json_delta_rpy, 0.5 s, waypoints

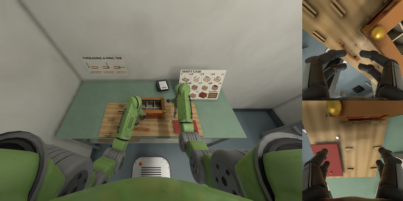R 519 -208 132, 0 -3 -100, 100 -1 0, 126, tips 19 -70 147, 18 72 147, -18 72 147, -18 -72 146. L 419 98 124, -2 -2 -100, 69 -72 -1, 27, tips 18 22 131, 18 -21 130, -18 -21 130, -18 22 131. Base. Head 0 56. Camera 105 0 877, 56 0 -83, 0 -100 0

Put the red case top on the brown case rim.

{"right": {"position": {"x": -75.3, "y": -55.6, "z": -34.3}, "rotation": {"roll": 0.9, "pitch": 0.3, "yaw": 0.9}, "thumb": {"thumb_x": 0.0, "thumb_y": -3.4, "thumb_z": -0.3}, "index": {"index_x": 0.0, "index_y": 0.5, "index_z": 0.1}, "middle": {"middle_x": 0.0, "middle_y": 0.4, "middle_z": 0.1}, "ring": {"ring_x": 0.0, "ring_y": -0.5, "ring_z": 0.1}}, "left": {"position": {"x": -31.6, "y": -11.1, "z": -48.1}, "rotation": {"roll": 1.0, "pitch": -1.0, "yaw": 37.3}, "thumb": {"thumb_x": 0.1, "thumb_y": 0.4, "thumb_z": 0.2}, "index": {"index_x": 0.0, "index_y": -0.5, "index_z": 0.2}, "middle": {"middle_x": 0.0, "middle_y": -0.6, "middle_z": 0.2}, "ring": {"ring_x": 0.0, "ring_y": 0.5, "ring_z": 0.2}}, "base": {"forward": -0.1, "left": -0.1, "turn_left": 0.0}, "head": {"pan": 0.2, "tilt": 0.0}}
